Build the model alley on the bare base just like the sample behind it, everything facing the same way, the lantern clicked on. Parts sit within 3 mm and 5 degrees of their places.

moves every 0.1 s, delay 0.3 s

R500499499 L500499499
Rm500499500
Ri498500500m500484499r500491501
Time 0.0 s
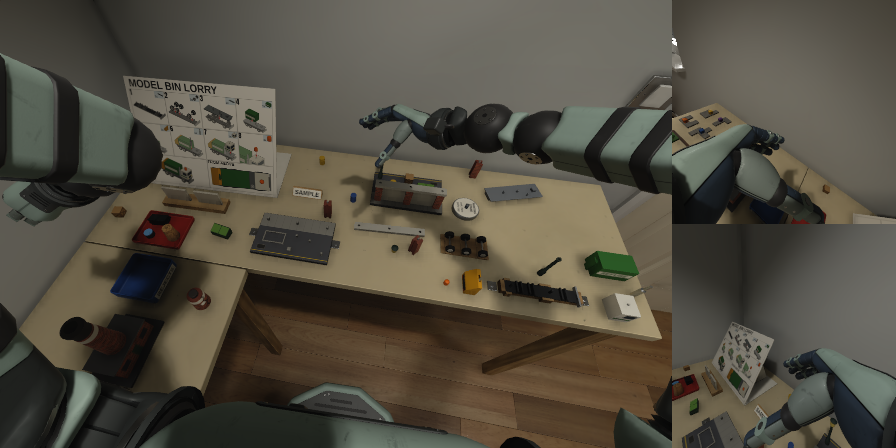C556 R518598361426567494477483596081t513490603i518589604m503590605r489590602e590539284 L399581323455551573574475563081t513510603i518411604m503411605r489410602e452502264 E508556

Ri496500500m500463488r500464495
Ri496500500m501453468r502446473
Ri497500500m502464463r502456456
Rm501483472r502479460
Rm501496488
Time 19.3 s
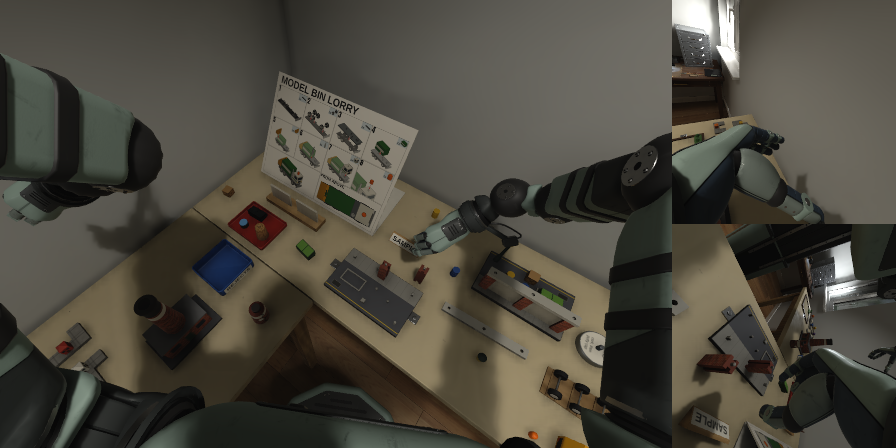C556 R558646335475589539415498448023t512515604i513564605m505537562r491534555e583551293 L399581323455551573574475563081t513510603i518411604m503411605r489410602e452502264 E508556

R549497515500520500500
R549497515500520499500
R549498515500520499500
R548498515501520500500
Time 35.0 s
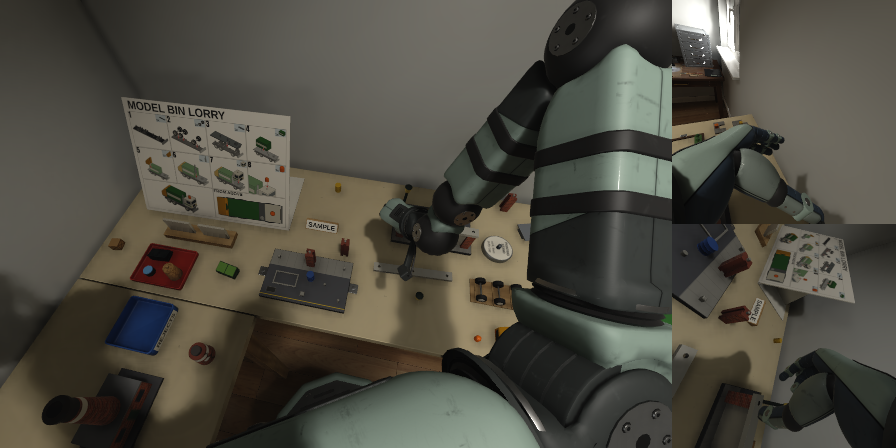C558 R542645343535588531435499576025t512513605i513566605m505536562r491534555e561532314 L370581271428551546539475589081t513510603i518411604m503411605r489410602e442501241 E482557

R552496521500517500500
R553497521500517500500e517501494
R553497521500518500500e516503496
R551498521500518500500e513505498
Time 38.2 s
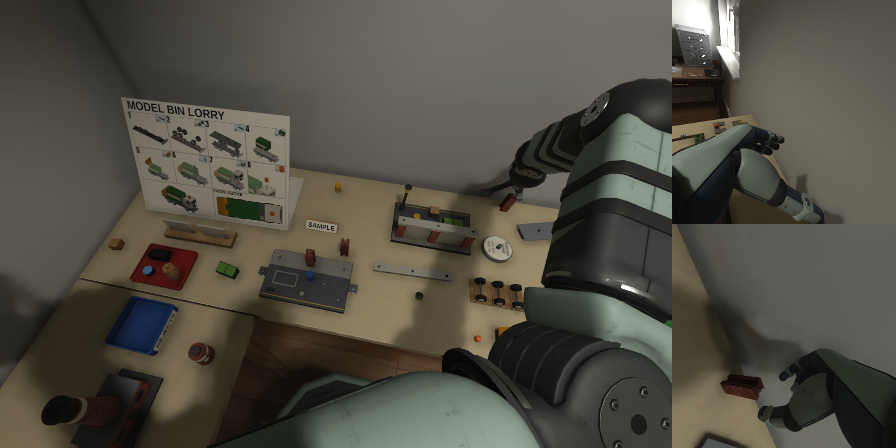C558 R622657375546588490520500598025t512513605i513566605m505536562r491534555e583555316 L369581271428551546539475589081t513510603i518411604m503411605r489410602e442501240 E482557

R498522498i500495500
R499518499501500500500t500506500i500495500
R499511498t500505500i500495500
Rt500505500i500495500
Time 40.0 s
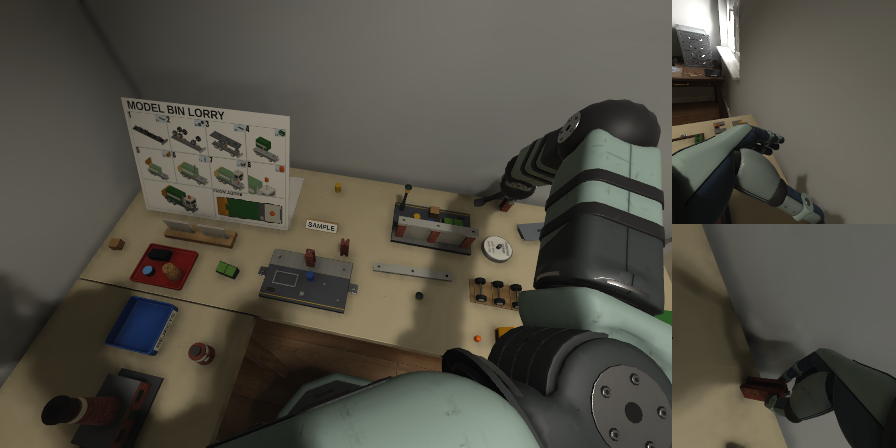C558 R622666374546588491520500598006t512527604i513554605m505536557r491534551e581563318 L369581271428551546539475589081t513510603i518411604m503411605r489410602e442501240 E482557

R499476499m500501498r500501498
R497469498500499500500
R495469497500497499500
R486473494500492499500i501488496r500501499
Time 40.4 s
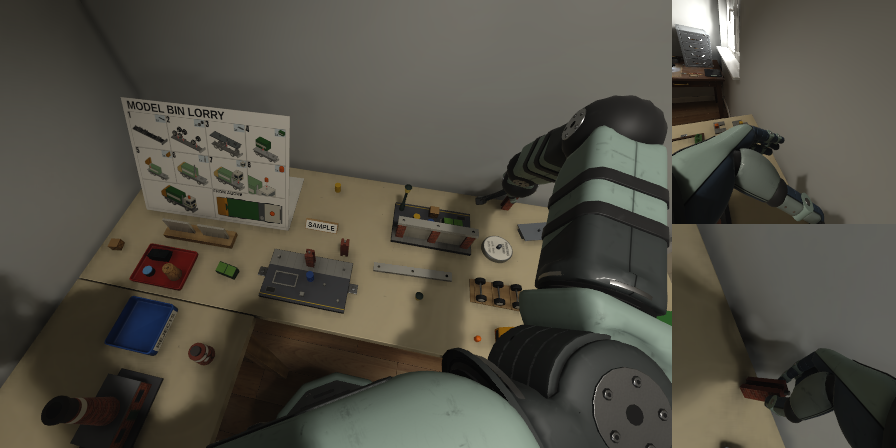C558 R622662374546588491520500598006t512527604i513554605m505537554r491535549e582559317 L369581271428551546539475589081t513510603i518411604m503411605r489410602e442501240 E482557

R477479492500487500500
R470484490500483500500
R466487489500481500500
R465489489500481500500e499483492
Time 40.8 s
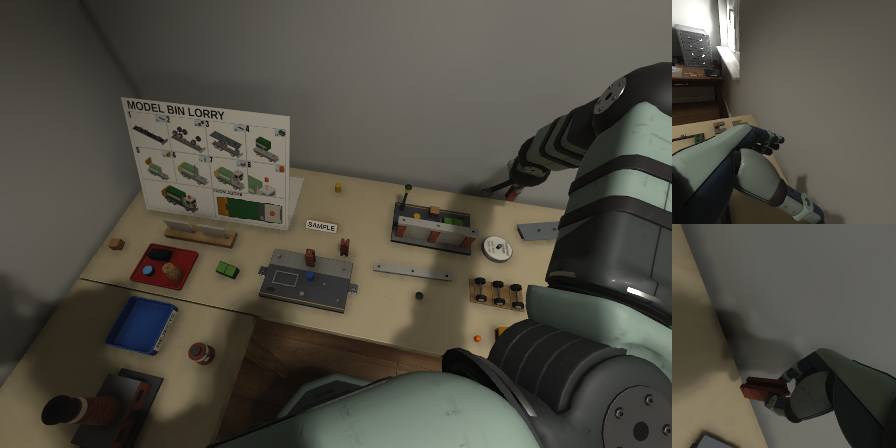C558 R615650373547588498506500600007t512527605i513554605m505537553r491536547e582548314 L369581271428551546539475589081t513510603i518411604m503411605r489410602e442501240 E482557

R465491489500481500500e501486492
R465492489500480500500e499488494
R466493489500480500500
R466494489501480500500
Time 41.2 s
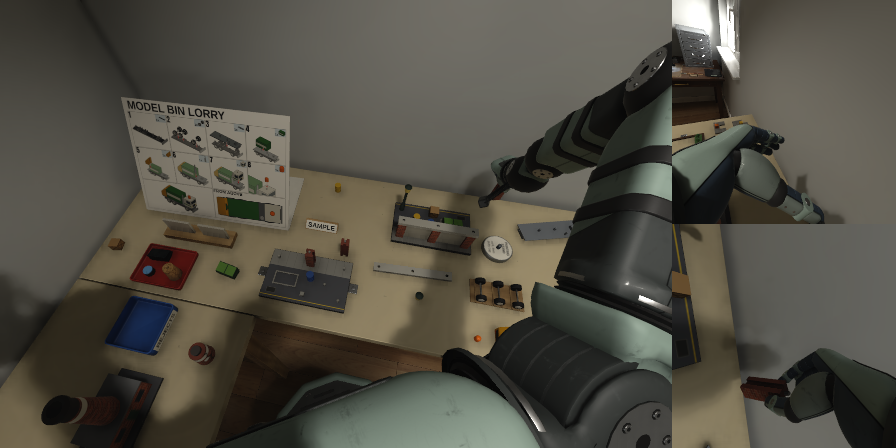C558 R601646369546588510478500598007t512527605i513554605m505537553r491536547e582540310 L370581271428551546539475589081t513510603i518411604m503411605r489410602e442501240 E482557

R466495489501481500500
R467495489500481500500
R466495489500480500500
R466496489500480500500
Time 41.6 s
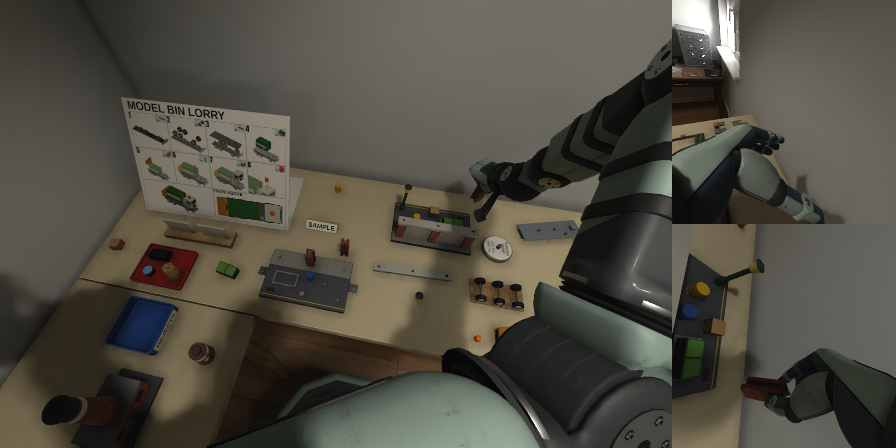C558 R588645366542588522455499589007t512527605i513554605m505537553r491536547e581536309 L370581271428551546539475589081t513510603i518411604m503411605r489410602e442501241 E482557

R466497489500480500500
R466496489500480500500
R466497489500480500500e500500500
R467497490500481500500
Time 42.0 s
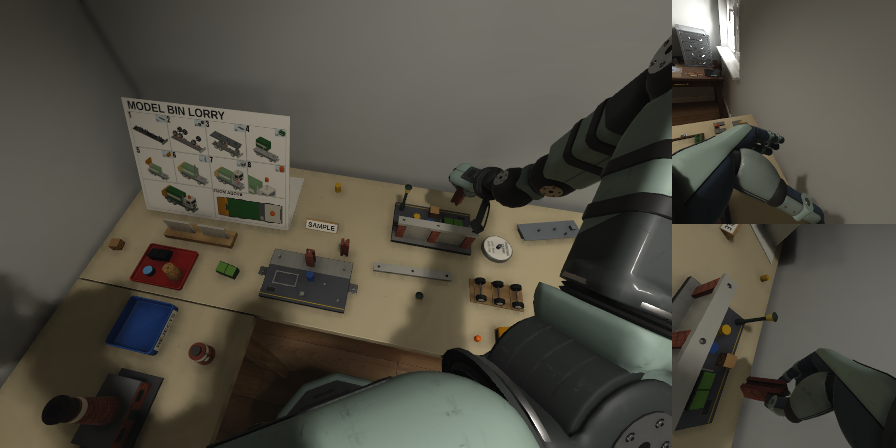C558 R572643362533588534429499570007t512527605i513554605m505537553r491536547e579534308 L370581271428551546539475589081t513510603i518411604m503411605r489410602e442501241 E482557

R467497489500481501500
R466497489500480501500
R466498489500480500500
R467498490500480500500
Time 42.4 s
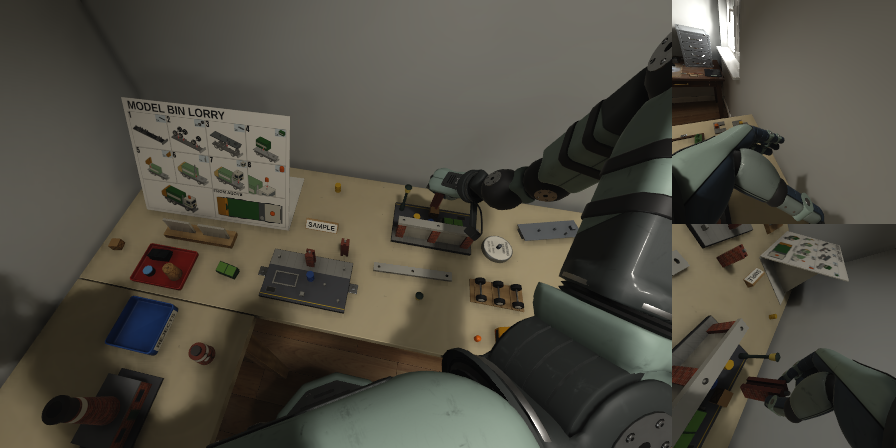C558 R560642359523588541414499551007t512527605i513554605m505537553r491536547e579534309 L370581271428551546539475589081t513510603i518411604m503411605r489410602e442501241 E482557

R467498490500481500500
R467498490500481500500
R466498490500480500500
R467498490500480500500
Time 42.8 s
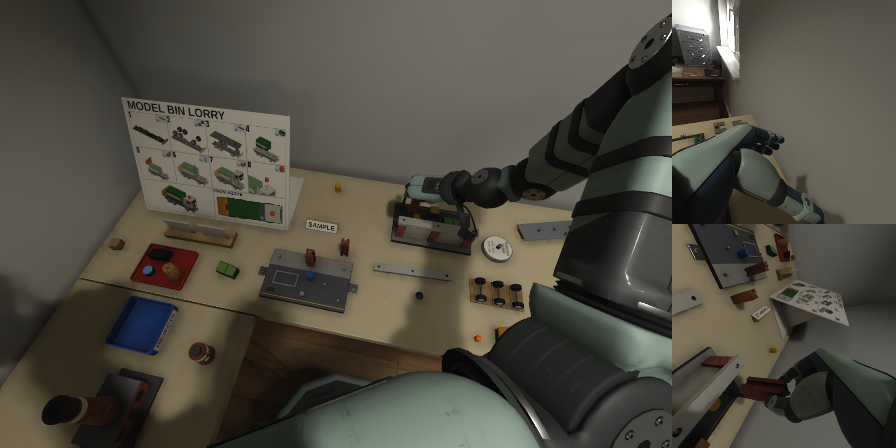C558 R544642355509588547402499521007t512527605i513554605m505537553r491536547e575534311 L370581271428551546539475589081t513510603i518411604m503411605r489410602e442501241 E482557

R467499490500480501500
R467499490500481501500
R467499491500481500500
R467499490500480500500
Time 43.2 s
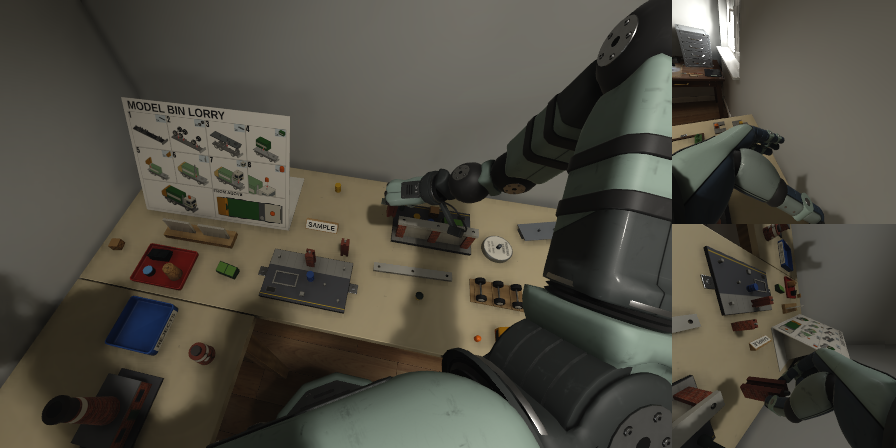C558 R530641352495588547400498493007t512527605i513554605m505537553r491536547e569535313 L370581271428551546539475589081t513510603i518411604m503411605r489410602e442501241 E482557

R466499491500480500500
R467500490500480500500
R467500491500481500500
R467500491500480501500
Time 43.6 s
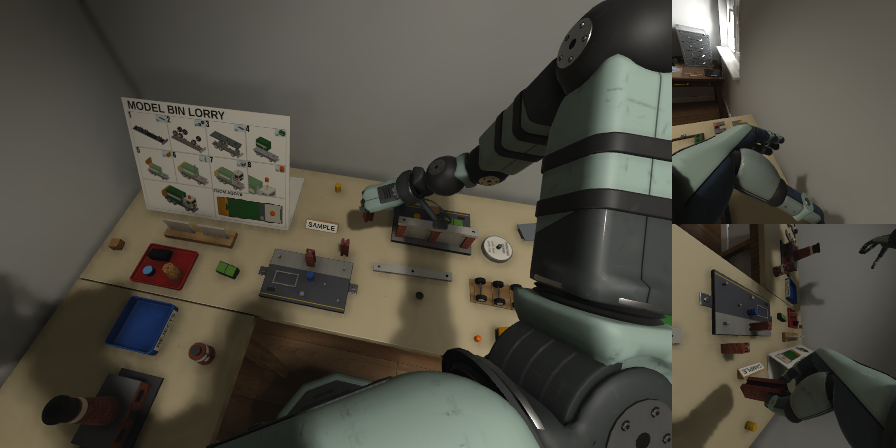C558 R517641349483588544405498468007t512527605i513554605m505537553r491536547e561536316 L370581271428551546539475589081t513510603i518411604m503411605r489410602e442501240 E482557

R467500491500480501500
R467501491500480500500
R466501491500481500500
R466501491500481500500
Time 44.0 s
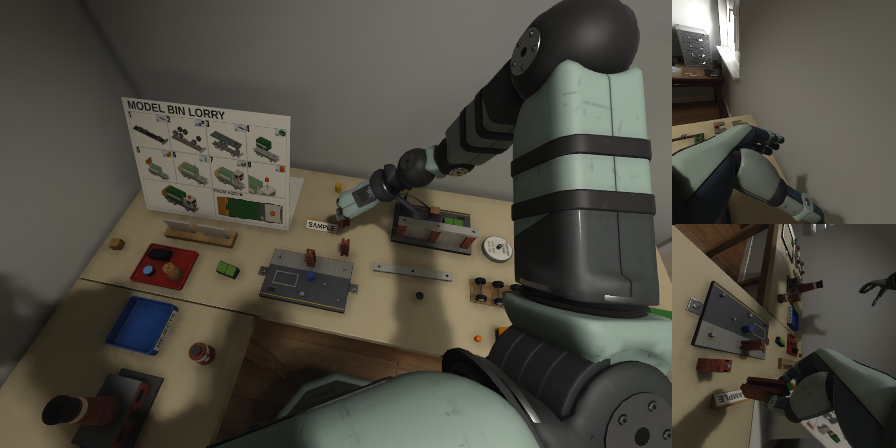C558 R502642345470588537420497440007t512527605i513554605m505537553r491536547e552539318 L370581271428551546539475589081t513510603i518411604m503411605r489410602e442501240 E482557

R466502491500480500500
R467502491500480500500
R467503491500481501500
R467503491500481501500
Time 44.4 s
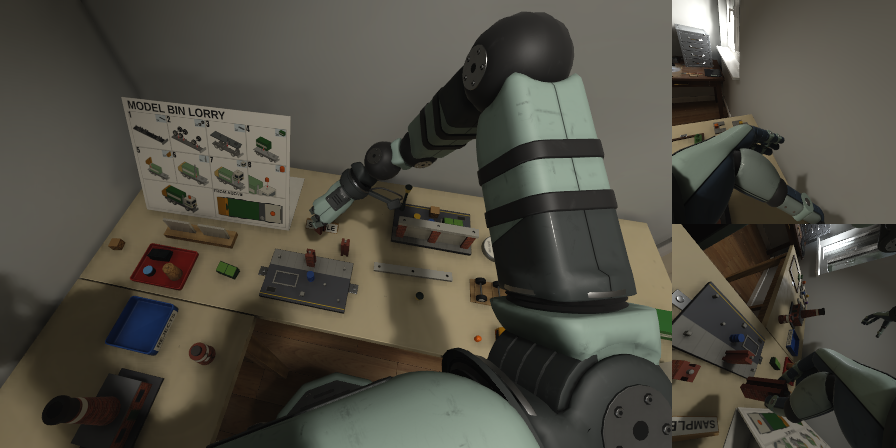C558 R489643342462588528437497422007t512527605i513554605m505537553r491536547e542543320 L370581271428551546539475589081t513510603i518411604m503411605r489410602e443501240 E482557

R467504492500481500500
R469506492500482500500
R472508493500484500500
R481511495500488500500
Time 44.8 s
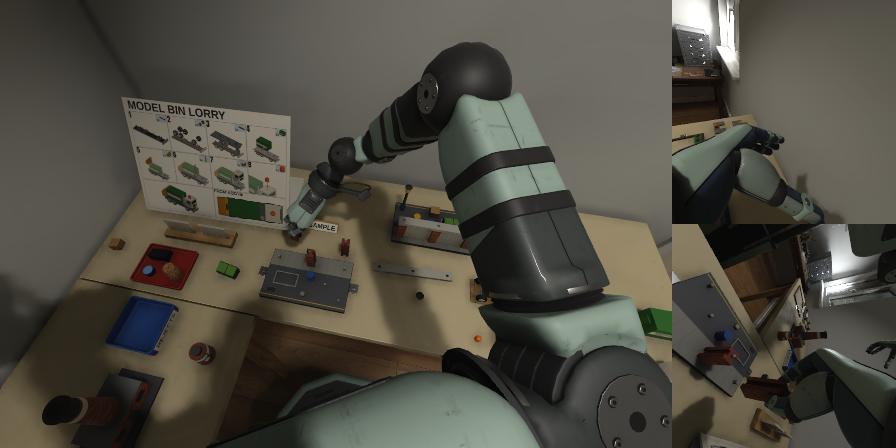C558 R473645338455588515464497407007t512527605i513554605m505537553r491536547e532551321 L370581271428551546539475589081t513510603i518411604m503411605r489410602e443501240 E482557

R489513496500493501500
R496515497t500512496i502488496
R500516498
R501516499501500500500
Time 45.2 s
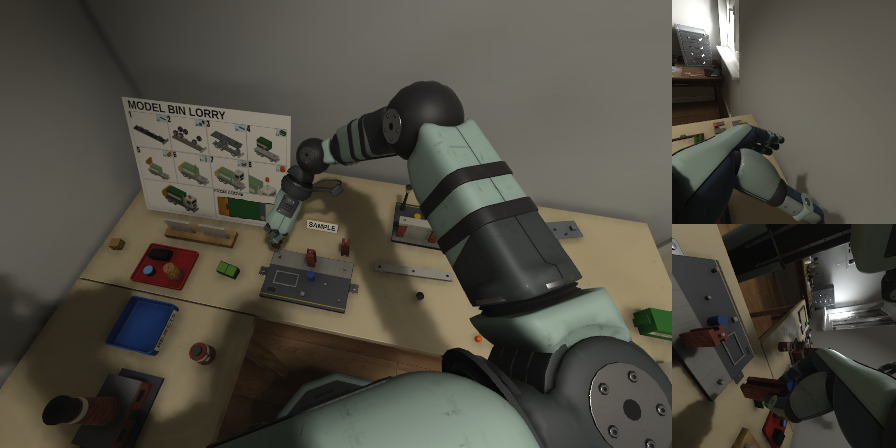C558 R466649336453588507478497403007t512527605i513554605m505537553r491536547e526561322 L370581271428551546539475589081t513510603i518411604m503411605r489410602e443501240 E482557

R501515500
R501514499
R501512499
R501507499
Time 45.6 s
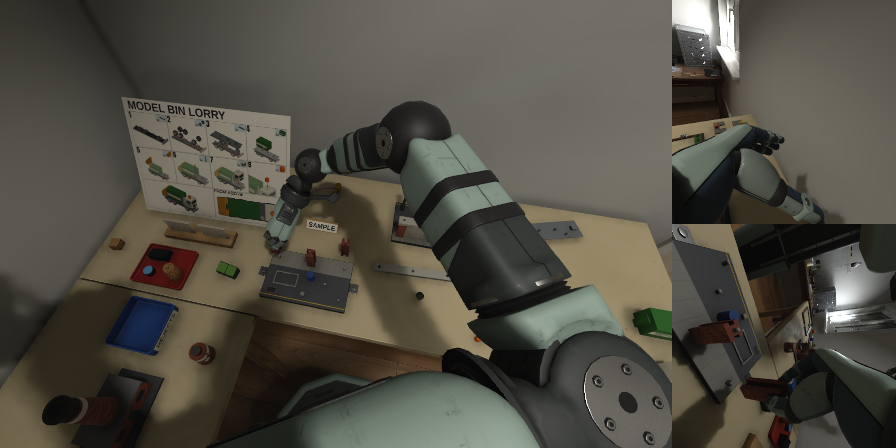C558 R465656336453588508479497402007t512526604i513554605m505537553r491536547e525567322 L370581270428551546539475589081t513510603i518411604m503411605r489410602e443501240 E482557

R501503499
R501500499500500500500
hold
hold
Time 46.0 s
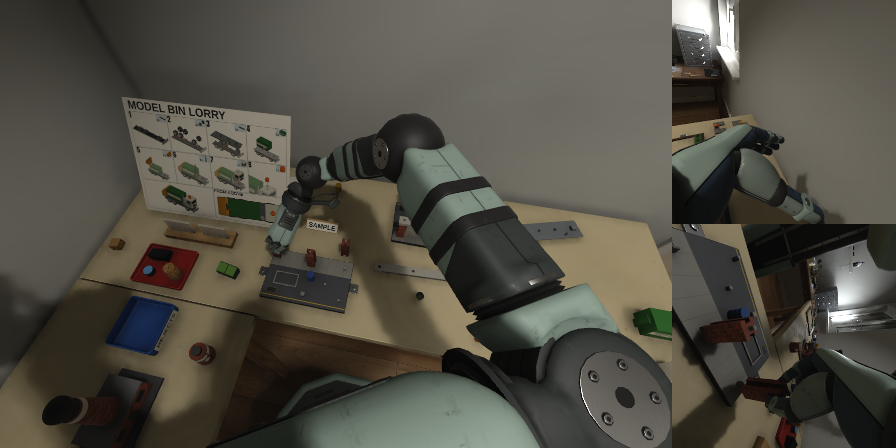C558 R466659336453588508479497402007t512526604i513554605m505537553r491536547e525571322 L370581270428551546539475589081t513510603i518411604m503411605r489410602e443501240 E482557

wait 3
R501500499
R502500499
hold
R502499499
hold
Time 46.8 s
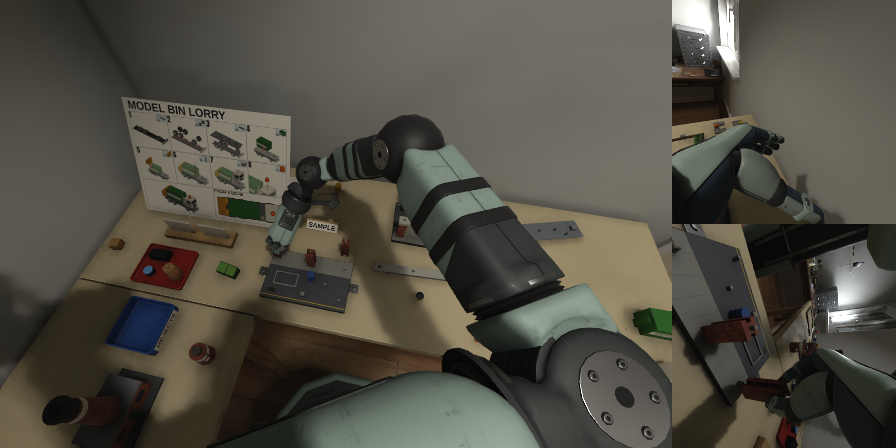C558 R466660336453588508479497402007t512526604i513554605m505537553r491536547e525571322 L370581271428551546539475589081t513510603i518411604m503411605r489410602e443501240 E482557

hold
R501500498500501499500t502512497i502488497
R501501497499502498500
R501501497
R501501498500501499500
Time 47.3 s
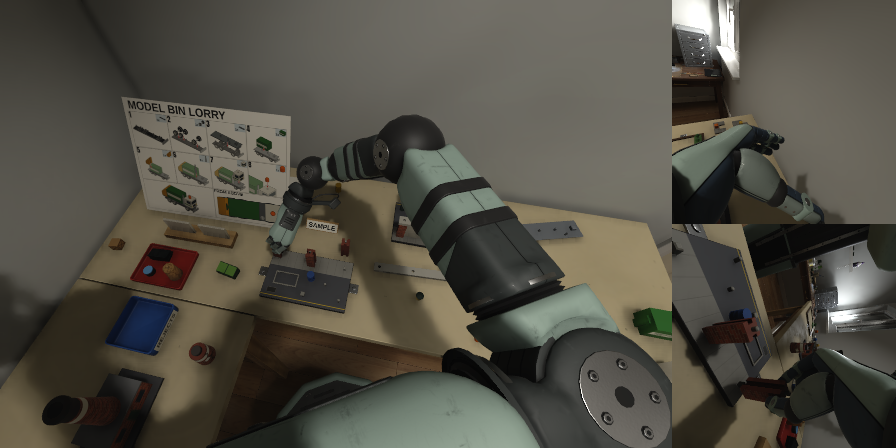C558 R466660336453588508479497402007t512526604i513554605m505537553r491536547e525571322 L370581271428551546539475589081t513510603i518411604m503411605r489410602e443501240 E482557

R501502498
R501503499
R501505499
R501498499
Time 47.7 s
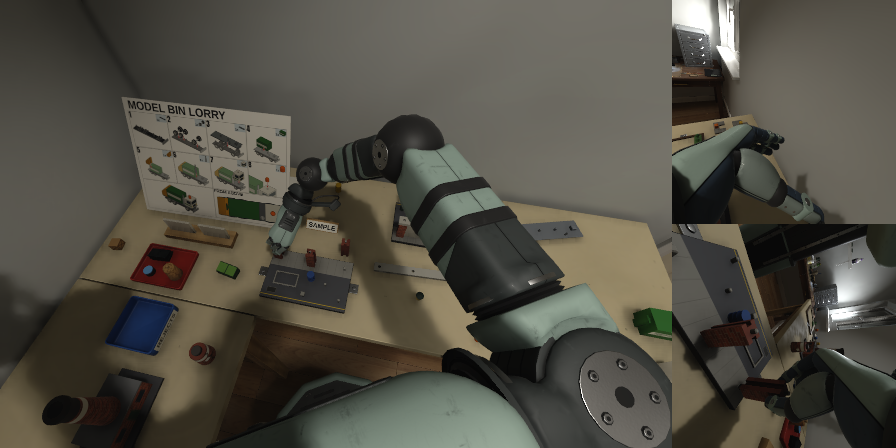C558 R466661336455589508476497403007t512526605i513554606m505537553r491536547e524571322 L370581271428551546539475589081t513510603i518411604m503411605r489410602e443501240 E482557

hold
hold
hold
hold
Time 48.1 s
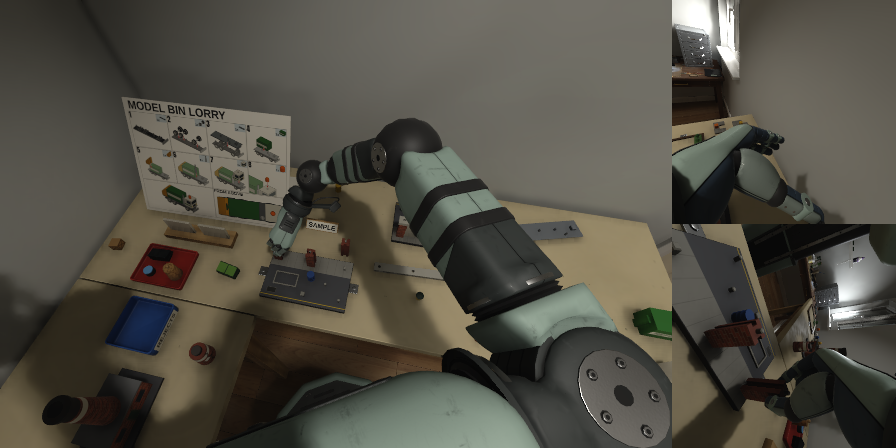C558 R466661336455589508476497403007t512526605i513554606m505537553r491536547e524571322 L370581271428551546539475589081t513510603i518411604m503411605r489410602e443501240 E482557

hold
R501498499
R501497499
R500496499500499500500
R500497498500498500500
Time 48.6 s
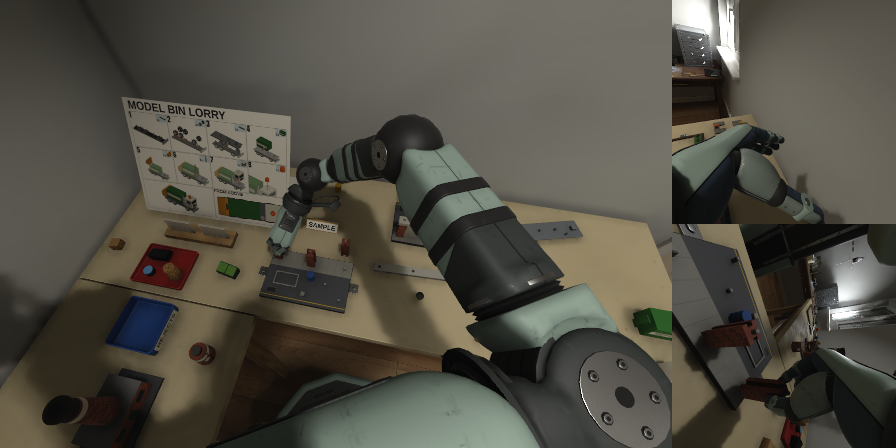C558 R466661336455589508476497403007t512526605i513554606m505537553r491536547e524571322 L370581271428551546539475589081t513510603i518411604m503411605r489410602e443501240 E482557

R500499498
hold
hold
hold
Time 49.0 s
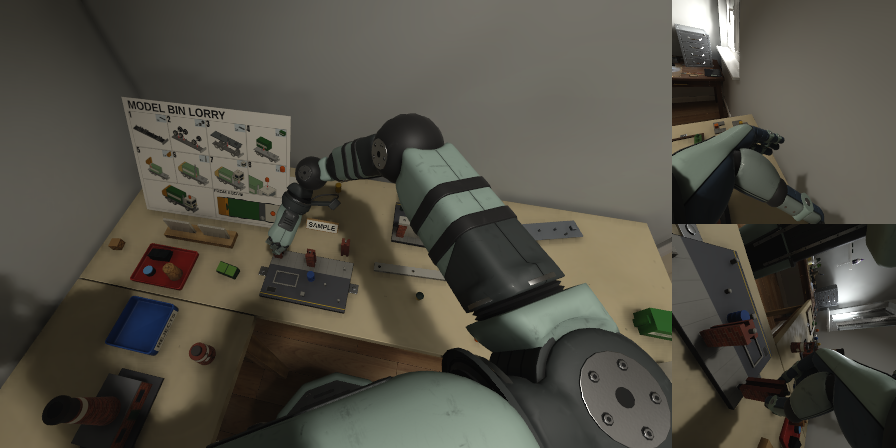C558 R466660335455589507478497402007t512526605i513554606m505537553r491536547e524571322 L370581271428551546539475589081t513510603i518411604m503411605r489410602e443501240 E482557

hold
R500499499500500501500
R500500499
R501500499500500501500
R501501499
R501502499
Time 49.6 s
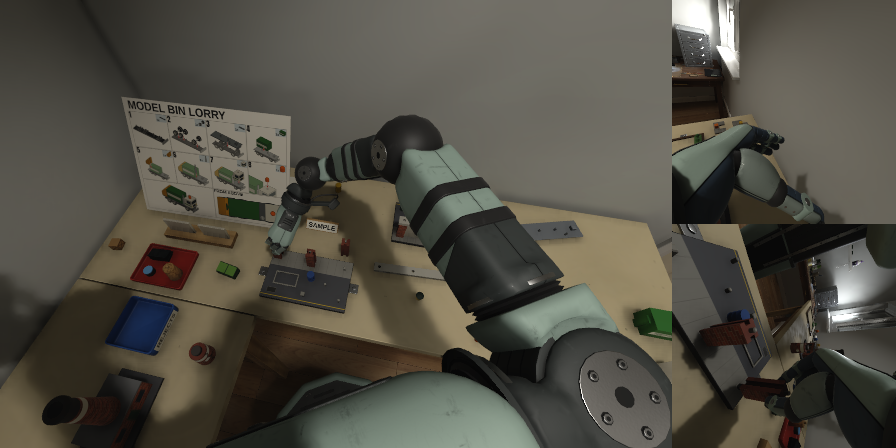C558 R466660335454589507478496402007t512526605i513554606m505537553r491536547e524571322 L370581271428551546539475589081t513510603i518411604m503411605r489410602e443501240 E482557

R501504499
R501505499
R501505499
R501504499
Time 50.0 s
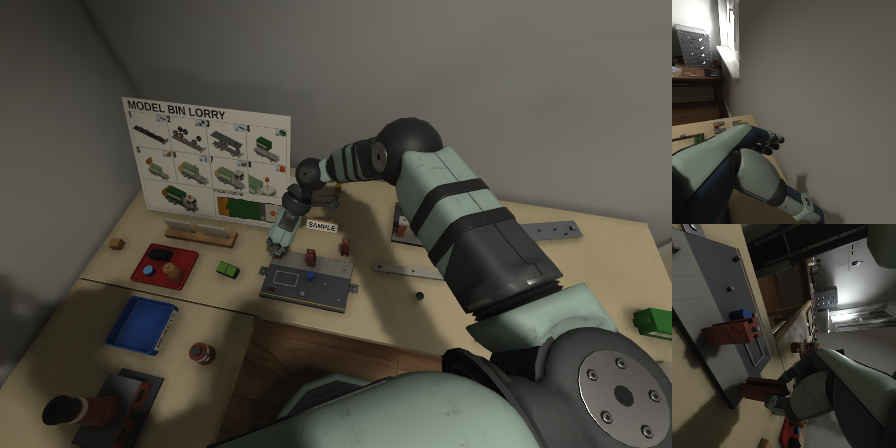C558 R466661336454589507478496402007t512526605i513554606m505537553r491536547e525573322 L370581271428551546539475589081t513510603i518411604m503411605r489410602e443501240 E482557

R501505498
R501504498
hold
R501499499
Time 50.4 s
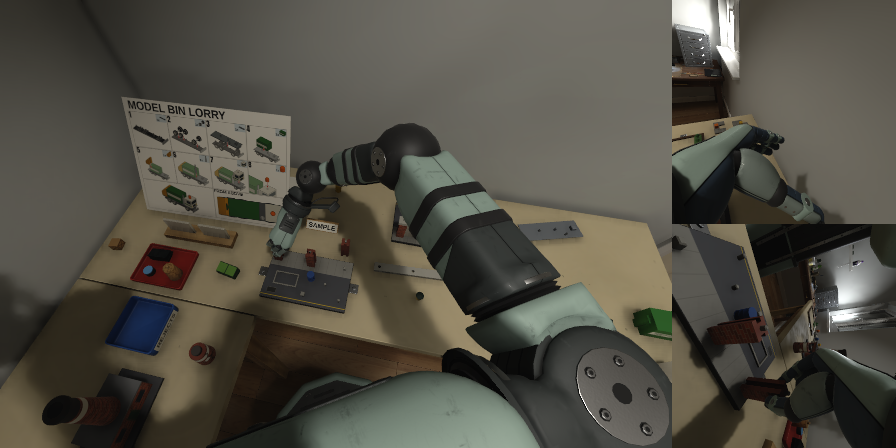C558 R466664335454589507478496402007t512526605i513554606m505537553r491536547e524575322 L370581271428551546539475589081t513510603i518411604m503411605r489410602e443501240 E482557

hold
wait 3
Rt503512496
Rt502508498i501492498
R500499499t500502500i500498500
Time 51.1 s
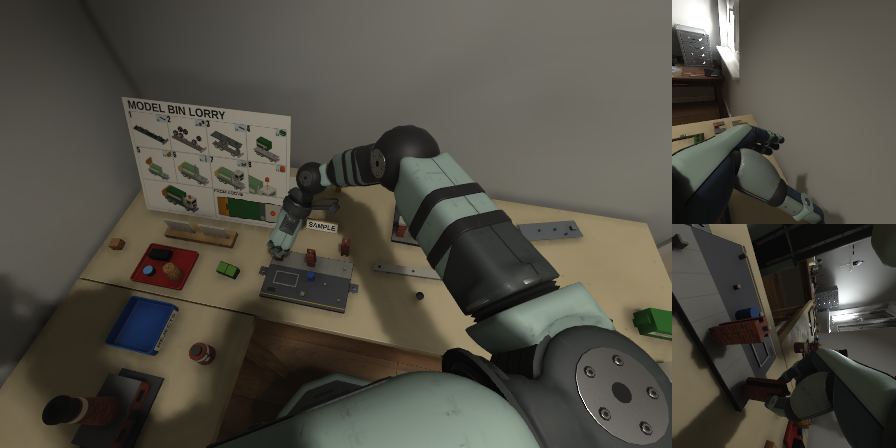C558 R466664336454589507478496402007t512526605i513554606m505537553r491536547e524575322 L370581271428551546539475589081t513510603i518411604m503411605r489410602e443501240 E482557

Rt499499500i500501500
R501498499
Rt500499500i500501500
Rt500499500
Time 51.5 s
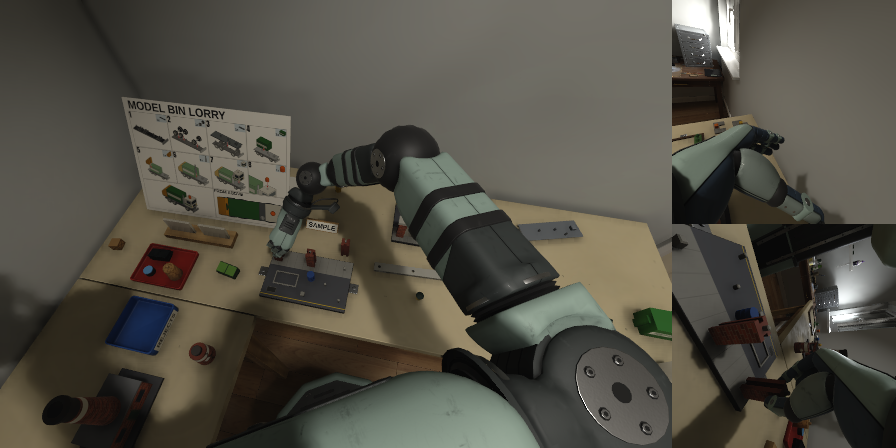C558 R466664336454589507478496402009t512525605i513556606m505537553r491536547e524575322 L370581271428551546539475589081t513510603i518411604m503411605r489410602e443501240 E482557

Rt500496500i500503500
Rt500493499i500505499m500499503r500499503
Rm500500505r500499504
Rt501497500i500502500m500500506r500499504
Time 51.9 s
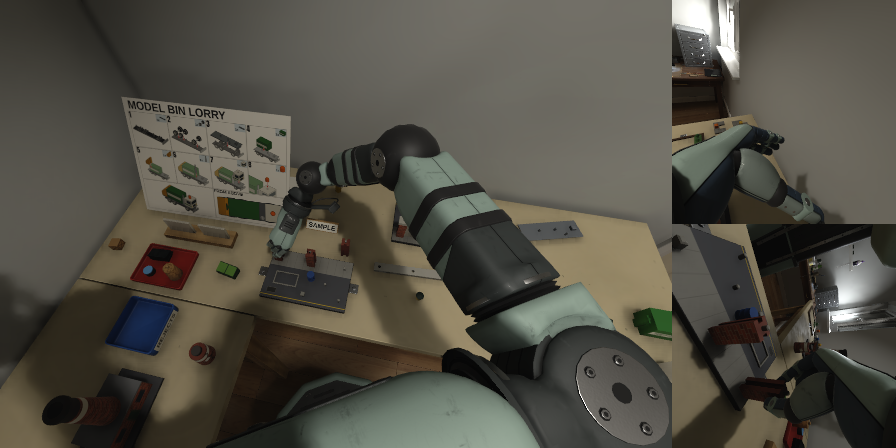C558 R466663336454589507478496402012t512523605i513557606m505537553r491536547e524575322 L370581271428551546539475589081t513510603i518411604m503411605r489410602e443501240 E482557

R500496499m500500505r500499505
R501486499t501496500i500503500m500500504r500499504
R502477498500501500500t500495500i500505500m500500502r500499503
R507477499500506500500m500500502
